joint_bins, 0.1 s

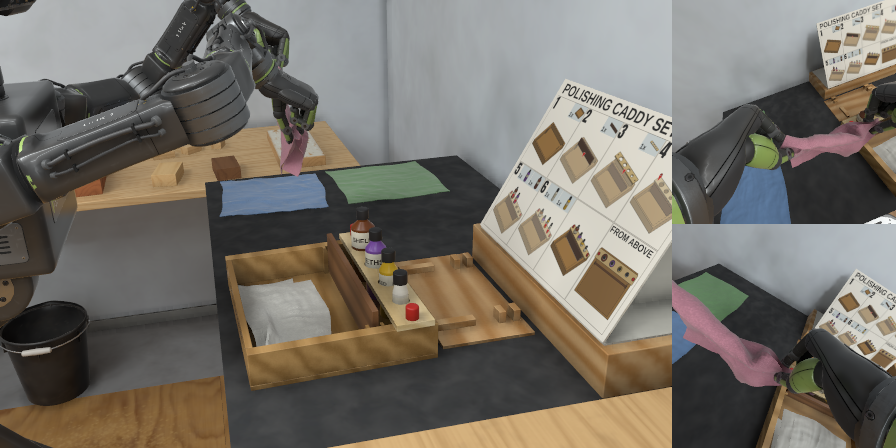R joints 107 8 -86 89 72 -79 86, 503 105 252, -1 23 -97, 100 4 -1, 0, tips 15 38 125, 17 52 126, 6 45 63, -10 43 56, -22 42 51. L joints 77 58 -31 97 -97 95 -140, 497 299 328, 0 -40 -91, -100 0 1, 0, tips 15 -38 125, 17 -52 126, 6 -45 63, -10 -43 56, -22 -42 51. Torso joints 370. Base. Camera 332 -1124 591, 18 91 -39, 98 -21 -5

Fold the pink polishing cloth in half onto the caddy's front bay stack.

127 128 128 129 127 128 129 0 128 128 128 128 128 128 128 128 128 128 128 128 128 128 128 136 123 124 127 124 134 128 0 128 128 128 128 128 128 128 128 128 128 128 128 128 128 128 128 128 128 128
